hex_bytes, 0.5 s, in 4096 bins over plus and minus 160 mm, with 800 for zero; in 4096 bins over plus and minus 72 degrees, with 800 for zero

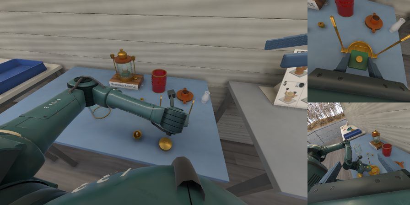R 250 79 227, -86 31 41, 46 7 89, 110. L 85 400 324, 15 74 66, 97 1 -23, 49. Base. Head 13 44. Camera 489, 0 70 72, 100 0 0

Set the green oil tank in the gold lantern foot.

80080080080080080000082086C86F7F68028049F3800800800800800
